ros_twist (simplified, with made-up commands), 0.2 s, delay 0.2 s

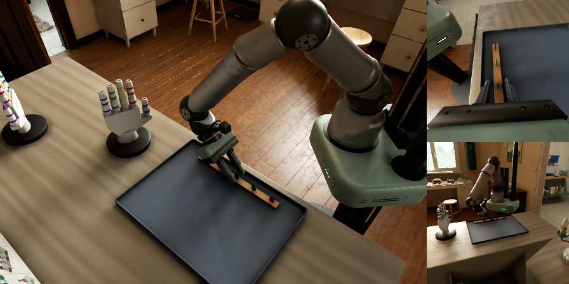R 415 117 34, -50 50 -71, 71 71 0, 30. Base. Camera 531 684 743, -6 -70 -71, -100 8 1

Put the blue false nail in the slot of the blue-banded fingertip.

twist: {linear: {x: 0.000, y: 0.000, z: 0.000}, angular: {x: 0.00, y: 0.00, z: 0.00}}
gripper: {position: 0.000}
cmd_vel: {linear: {x: 0.000, y: 0.000}, angular: {z: 0.00}}
